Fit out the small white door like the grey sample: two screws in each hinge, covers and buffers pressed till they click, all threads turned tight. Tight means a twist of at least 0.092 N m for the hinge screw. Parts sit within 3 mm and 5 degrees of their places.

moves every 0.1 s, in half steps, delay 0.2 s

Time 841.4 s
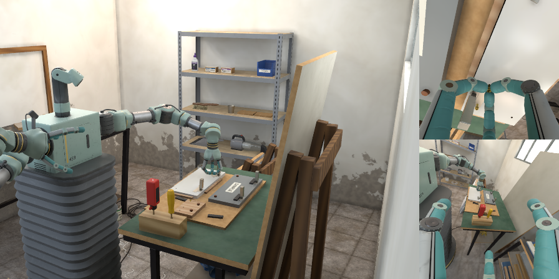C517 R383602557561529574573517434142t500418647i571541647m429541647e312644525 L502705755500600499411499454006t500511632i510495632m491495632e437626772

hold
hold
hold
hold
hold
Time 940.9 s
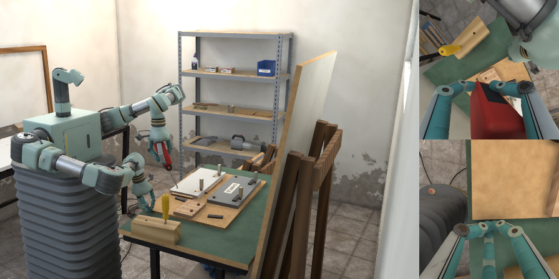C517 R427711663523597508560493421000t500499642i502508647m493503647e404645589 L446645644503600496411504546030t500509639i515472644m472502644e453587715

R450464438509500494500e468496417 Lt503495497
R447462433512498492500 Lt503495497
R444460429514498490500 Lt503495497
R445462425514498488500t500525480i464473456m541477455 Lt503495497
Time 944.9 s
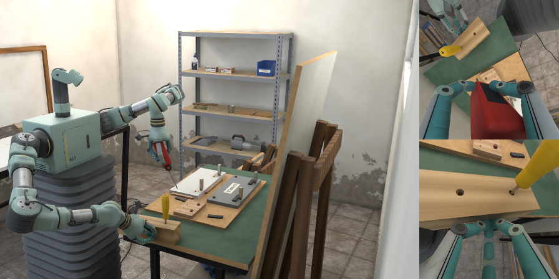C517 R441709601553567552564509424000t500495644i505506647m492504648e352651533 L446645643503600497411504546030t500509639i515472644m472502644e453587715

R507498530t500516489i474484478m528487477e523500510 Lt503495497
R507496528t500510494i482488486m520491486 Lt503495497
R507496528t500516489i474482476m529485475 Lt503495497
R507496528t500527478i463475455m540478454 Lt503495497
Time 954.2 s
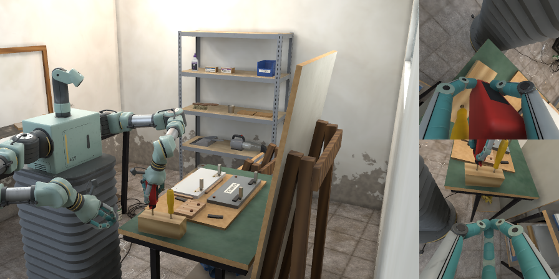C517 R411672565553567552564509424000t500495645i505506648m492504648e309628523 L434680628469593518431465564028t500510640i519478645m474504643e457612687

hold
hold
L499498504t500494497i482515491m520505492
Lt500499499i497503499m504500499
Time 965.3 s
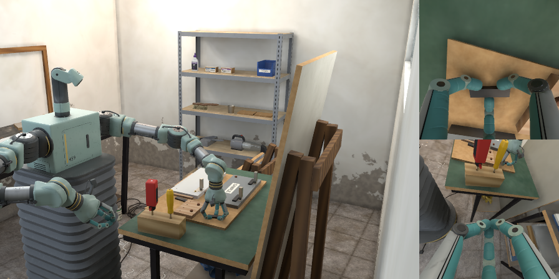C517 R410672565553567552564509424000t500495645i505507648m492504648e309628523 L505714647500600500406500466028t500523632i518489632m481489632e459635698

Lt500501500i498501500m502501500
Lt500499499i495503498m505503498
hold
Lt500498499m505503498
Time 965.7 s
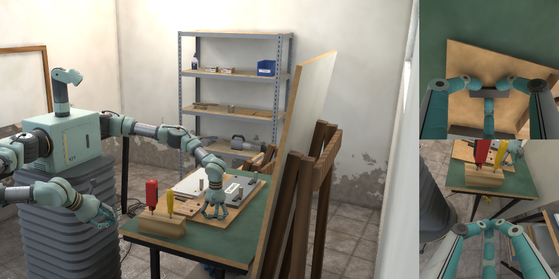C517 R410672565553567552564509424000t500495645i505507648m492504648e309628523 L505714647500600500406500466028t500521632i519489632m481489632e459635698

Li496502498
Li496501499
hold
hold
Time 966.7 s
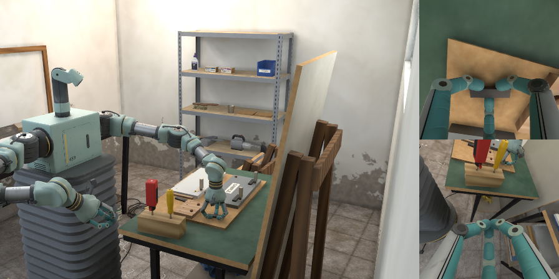C517 R410672565553567552564509424000t500495645i505507648m492504648e309628523 L505713647500600500406500466025t500521631i517492632m482490632e459634699

L495470538500490500500
L493464560500482500500i496500498
L492456590500472500500
L490452612500464500500m505503498
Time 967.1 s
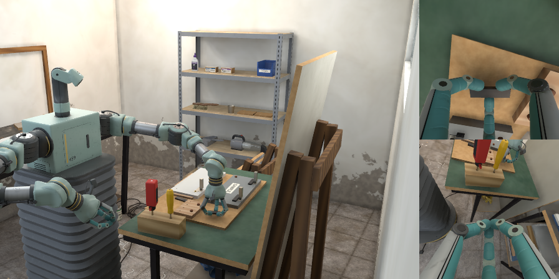C517 R410672565553567552564509424000t500495645i505507648m492504648e309628523 L504709651500600500407500462025t500521631i517492632m482490632e460630705

L489450628500460500500
L488450634500458500500i497501498
L488450636500458502500m505502498
L488450636500456502500
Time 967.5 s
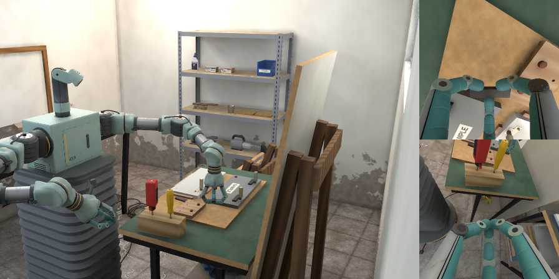C517 R410672565553567552564509424000t500495645i505507648m492504648e309628523 L503702667500600500416500446025t500521632i517492632m482490632e460626721

L488454634500456502500
L486458636500456500500
L486468636500458500500
L485478638500458500500
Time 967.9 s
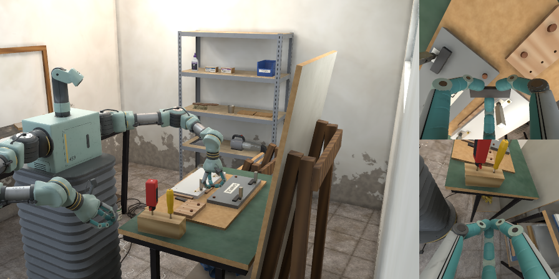C517 R410672565553567552564509424000t500495645i505507648m492504648e309628523 L501693693500600500435500424024t500521632i517492631m482490632e453620747

L485492640502458500500i496500499
L483500639502458500500
L483506641502458500500
L483508641500458500500
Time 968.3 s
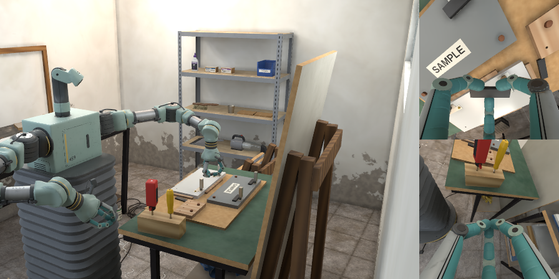C517 R410672565553567552564509424000t500495645i505507648m492504648e310628523 L499690718500600500457500410024t500521632i517492631m482490632e443620764

L483510641500456500500
L483510639500456500500
L488512632502458500500m504503498
L494518621502462500500
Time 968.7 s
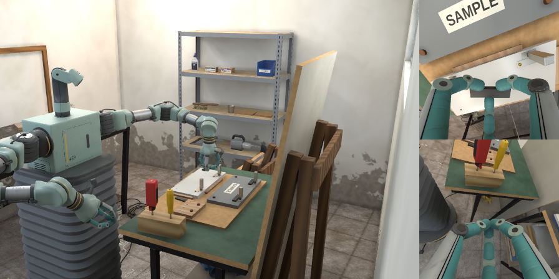C517 R410672565553567552564509424000t500495645i505507648m492504648e310628523 L496692742500600500481500402024t500521632i517492632m482490632e433622776

L512532594500470500500
L527546562500476500500
L544556526m505502498
L549558501502492500500
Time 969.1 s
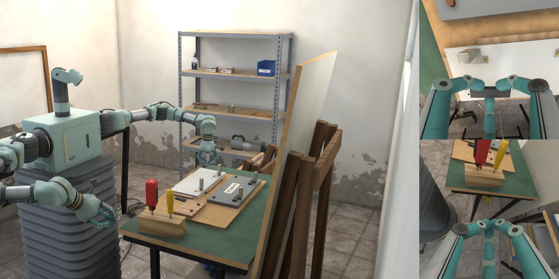C517 R410672565553567552564509424000t500495645i505507648m492504648e310628523 L496696762500600500503500400024t500521632i516492632m481490632e430624779

L541548489500498498500
L529534487
L514516492500500498500
hold
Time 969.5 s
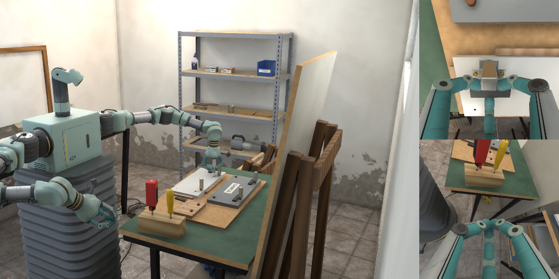C517 R411672565553567552564509424000t500495645i505507648m492504648e310628523 L504706763499600500508500400024t500521632i516492632m481490632e437628771

hold
hold
hold
hold
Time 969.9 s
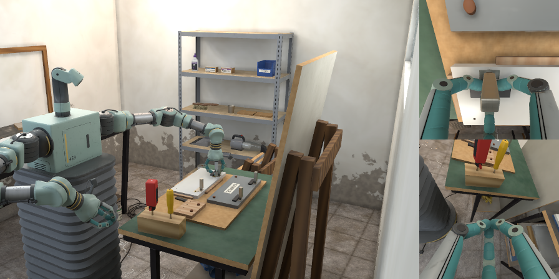C517 R410672565553567552564509424000t500495645i505507648m492504648e310628523 L506708763500600500508500400024t500521632i516492632m481490632e438628770

hold
L496494497
L497494495
hold
hold
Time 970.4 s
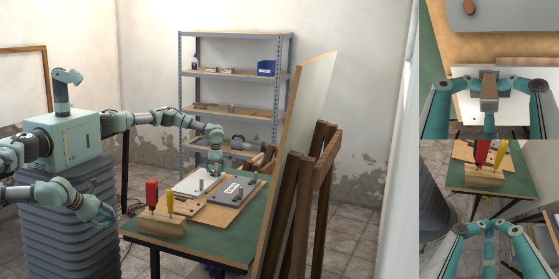C517 R411672565553567552564509424000t500495645i505507648m492504648e310628523 L506708762500600500508500400024t500521632i516492632m481490632e438628770

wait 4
L500496500
L504498501
L506498499
L509500497
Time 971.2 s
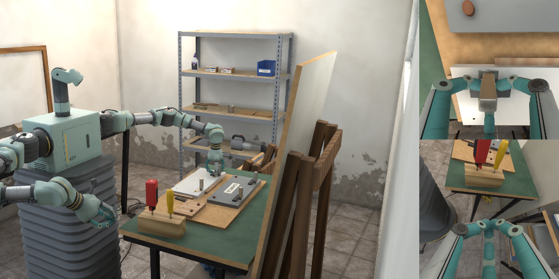C517 R411672565553567552564509424000t500495645i505507648m492504648e310628523 L506708762500600500508500400024t500521632i516492632m481490632e439628769

L509500497
L507502497
L502504498
L500504498
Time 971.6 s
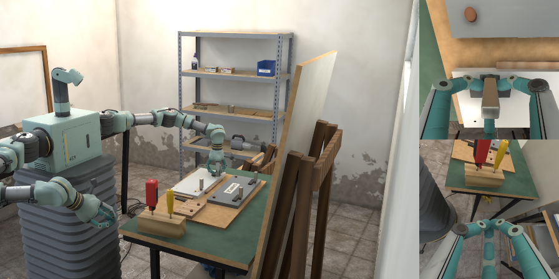C517 R411672565553567552564509424000t500495645i505507648m492504648e310628523 L508708762500600500508500400024t500521632i516492632m481490632e440629767

L498502500
hold
hold
hold
hold
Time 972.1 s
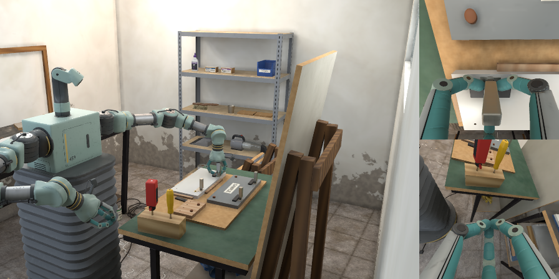C517 R411672565553567552564509424000t500495645i505507648m492504648e310628523 L508709762500600500508500400024t500521631i516492632m481490632e441629766

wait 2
Lt500501500i499499499m503501499
Lt500503501i503497501m499499500
Lt500505501i506495501m496497500
Li506495501
Lm496497501
Lm499499500
hold
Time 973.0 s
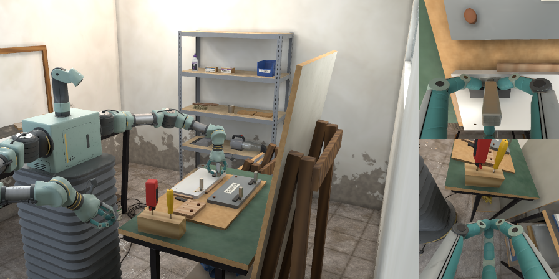C517 R411672565553567552564509424000t500495645i505507648m492504648e310628523 L508709762500600500508500400034t500525632i521488632m478488632e441629766

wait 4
L496496499
L496490499
L496484499
L498478500
L496476499
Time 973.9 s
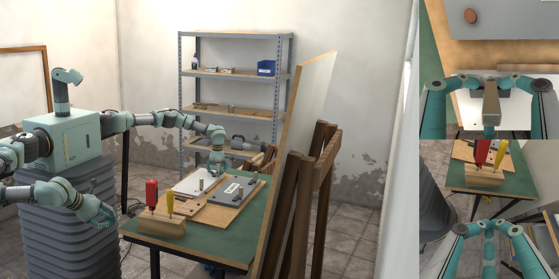C517 R411672565553567552564509424000t500495645i505507648m492504648e310628523 L508709762500600500508500400036t500526632i523487632m477487632e441629767

L490478500
L481486503500502500500
L477494506
L474500508
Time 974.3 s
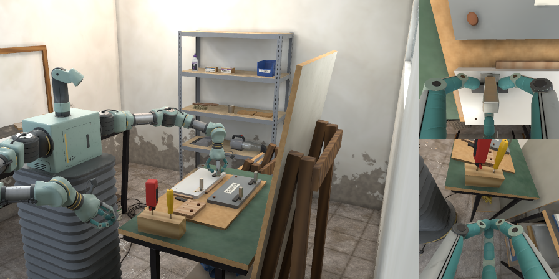C517 R411672565553567552564509424000t500495645i505507648m492504648e310628523 L508706762500600500508500400036t500526632i523487632m477487632e439627769

L481506507
L489510506
L496514501
L498518500
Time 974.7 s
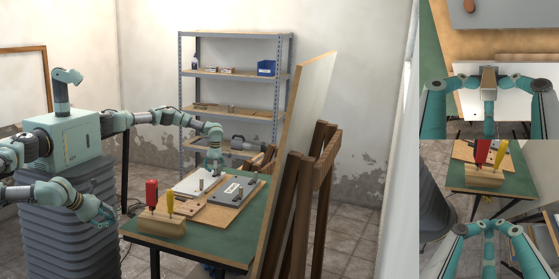C517 R410672565553567552564509424000t500495645i505507648m492504648e310628523 L504706763500600500507500400036t500526632i523487632m477487632e437627771

L496522499i500500501
L496528499
L496534501t500501502i500502502
L496538501t500500502i500502502m502501500
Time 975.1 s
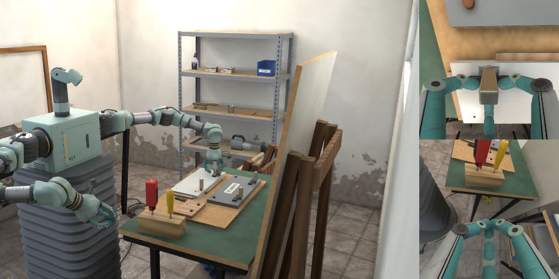C517 R410672565553567552564509424000t500495645i505507648m492504648e310628523 L504708763501600500508500400036t500525631i523486631m477487632e437628771

L495538503t500498502i497504501m505503498
L497536504
Li498504502m503502498
Lt500500503
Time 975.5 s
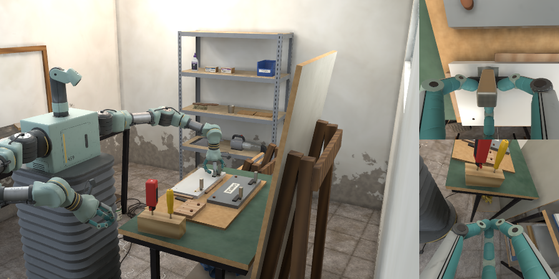C517 R410672564553567552564509424000t500495645i505507648m492504648e310628523 L504709763502600499508499400032t500523628i521485628m480488632e437629771

hold
L495530507
L495520507
L495508507
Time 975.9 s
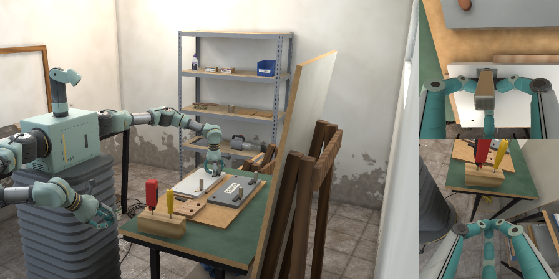C517 R410672564553567552564509424000t500495645i505507648m492504648e310628523 L504709762502600499507499400029t500522627i520486627m482490630e437629771

L495496507
L493486507
L489482502t500503503i503500503m497499501
L480478496t500507504i506497504m493496504
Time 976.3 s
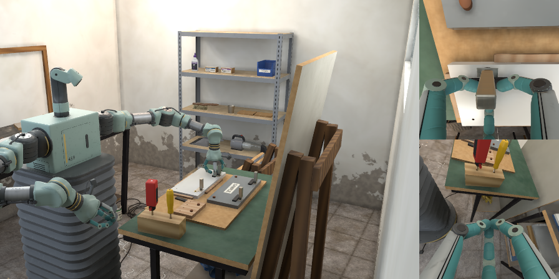C517 R411672565553567552564509424000t500495645i505507648m492504648e310628523 L504708763501600499507499400028t500523630i519488629m482490630e437628771

L460472485t500510504i509495504m489494505
L438468474
L416464458500506500500
L402464446498510500500
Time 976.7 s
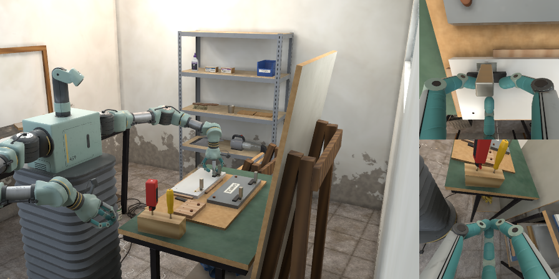C517 R411672565553567552564509424000t500495645i505507648m492504648e310628523 L500705762500600500507500400044t500531634i526485634m474486634e432626776

L396464432498518502500t500501500m499499500
L397464420498524502500
L402468411497530504500
L412472405495532503500
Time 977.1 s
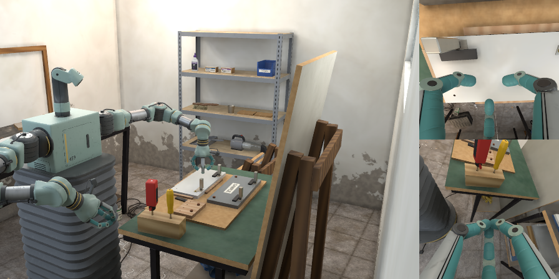C517 R410672565553567552564509424000t500495645i505507648m492504648e310628523 L484699752500600499501499400051t500534635i529484634m471483635e422625785

L425482397495532503500
L441492390495534503500
L461504379496534501500
L476514374496534501500e575498443
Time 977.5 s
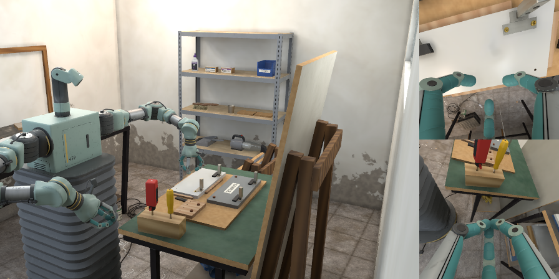C517 R410672565553567552564509424000t500495645i505507648m492504648e310628523 L469695735499600498482498402051t500534635i529484634m471483635e421624785

L485520367496532501500e587498426
L489522368496532501500e586498416
L490524374496530501500
L490526386496528501500
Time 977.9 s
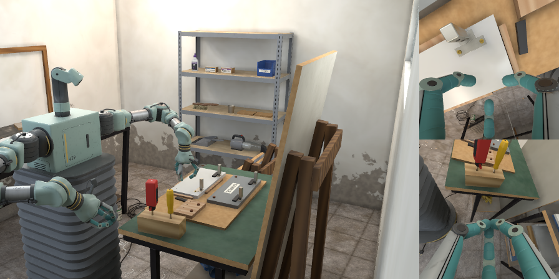C517 R411672565553567552564509424000t500495645i505507648m492504648e310628523 L465698713497600496462496408051t500534635i529484634m471483635e435624774

L492526411496524499500
L493526436496518499500
L497520463
L497516483
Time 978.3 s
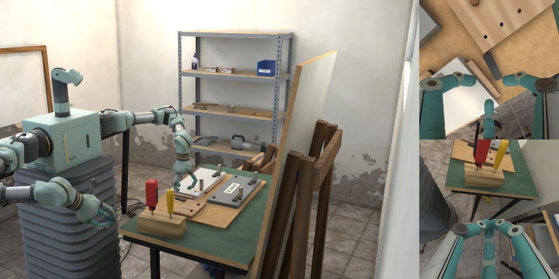C517 R411672565553567552564509424000t500495645i505507648m492504648e310628523 L464703694496600495447494415051t500534635i529484634m471483635e445626761

L499508496
hold
hold
hold
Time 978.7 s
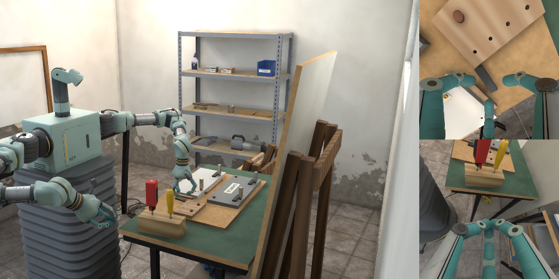C517 R410672565553567552564509424000t500495645i505507648m492504648e310628523 L464706691496600494445493417051t500534635i529484634m471483635e446627759

hold
L498498502
L497500504
hold
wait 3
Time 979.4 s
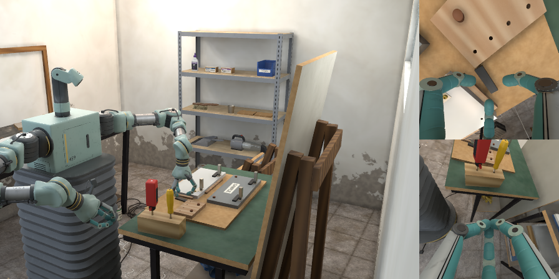C517 R410672565553567552564509424000t500495645i505507648m492504648e310628523 L464706691496600494445493417051t500534635i529484634m471483635e446628759

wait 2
L498504502
L498510502
L497520504
L499524504
L499524504
L498520502
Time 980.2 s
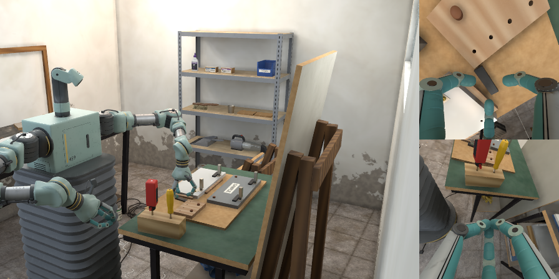C517 R410672565553567552564509424000t500495645i505507648m492504648e310628523 L464708691496600494445493417051t500534635i529484634m471483635e446629759

L498512500
L498508502
hold
hold
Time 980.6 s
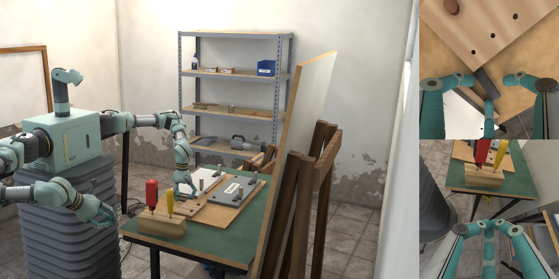C517 R410672565553567552564509424000t500495645i505507648m492504648e310628523 L464712691497600494445493417051t500534635i529484634m471483635e446630759

L494504499500496502500i501499502
L492504499500490502500i502499502
Rm508499497 L487504494500482502500
L483504493500476500500i502499503
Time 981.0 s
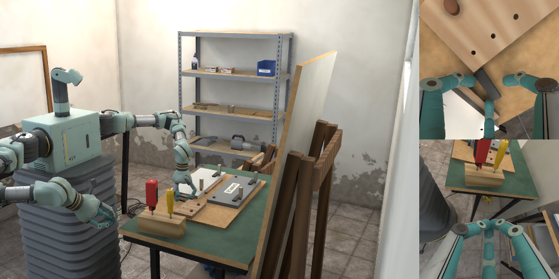C517 R410672565553567552564509424000t500495645i505507648m492504648e310628523 L464712691497600494446493416051t500534635i528484633m471483635e446630758

L479502490502472500500i502498503
L479502490502472502500
L480502488502472502500i502498503
Rm507499497 L481504491500472502500
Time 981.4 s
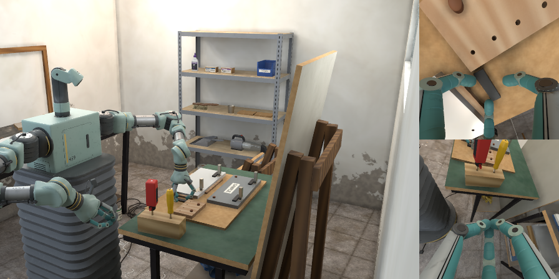C517 R410672565553567552564509424000t500495645i505507648m492505649e310628523 L462712689498600494458493409051t500534635i529484634m471483635e447631758

L481504491500476502500i501498503
L485504493500480502500
Li501497503
Li501497503
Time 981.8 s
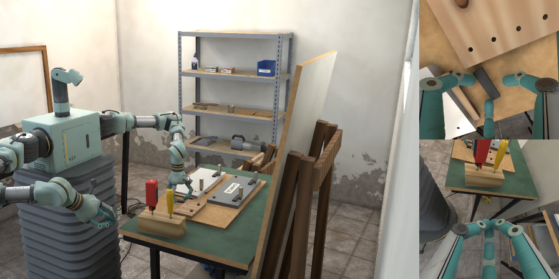C517 R410672565553567552564509424000t500495645i505507648m492505649e310628523 L459712687499600493473493404052t500534635i530484634m471483635e447632757

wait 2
L495502503
L495498503i501497503
L495490503
L495480503
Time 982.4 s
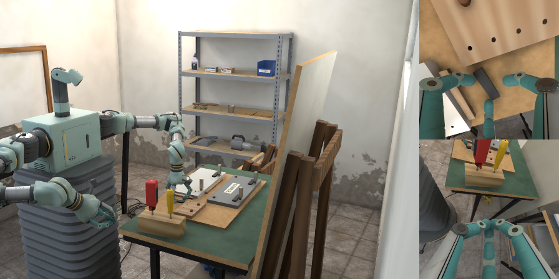C517 R410672565553567552564509424000t500495645i505507648m492505649e310628523 L459711687500600493476493403052t500534635i530483635m471483635e447632757

Ri496496497 L496470501
L498466502i499501499
L498474502i499502498
hold
